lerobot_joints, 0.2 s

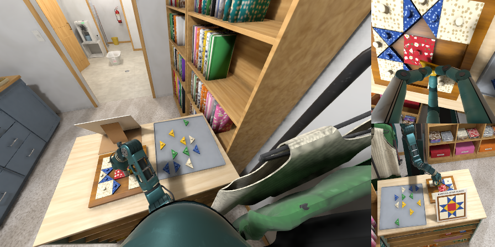R joints -34 20 108 34 -93 142, 402 307 913, 2 11 -99, -9 -99 -11, 9, tips 0 -12 151, 12 7 152, -11 6 151. Torso joints 675. Base. Camera 110 -1 1571, 69 -1 -72, -2 -100 0
{"j1.pos": -34.2, "j2.pos": 20.0, "j3.pos": 108.0, "j4.pos": 33.7, "j5.pos": -93.4, "j6.pos": 142.4, "grip.pos": 6, "thumb_x.pos": 0.0, "thumb_y.pos": -12.1, "thumb_z.pos": 151.4, "index_x.pos": 11.9, "index_y.pos": 6.9, "index_z.pos": 151.5, "middle_x.pos": -11.0, "middle_y.pos": 6.3, "middle_z.pos": 151.0, "t1.pos": 675.1, "forward.pos": 0.0, "left.pos": 0.0, "turn_left.pos": 0.0}

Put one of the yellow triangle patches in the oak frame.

{"j1.pos": -39.0, "j2.pos": 20.1, "j3.pos": 106.6, "j4.pos": 35.1, "j5.pos": -92.9, "j6.pos": 140.6, "grip.pos": 0, "thumb_x.pos": 0.0, "thumb_y.pos": -2.4, "thumb_z.pos": 146.2, "index_x.pos": -1.2, "index_y.pos": -0.6, "index_z.pos": 143.7, "middle_x.pos": 0.7, "middle_y.pos": -0.9, "middle_z.pos": 143.5, "t1.pos": 675.1, "forward.pos": 0.1, "left.pos": 0.0, "turn_left.pos": 0.0}
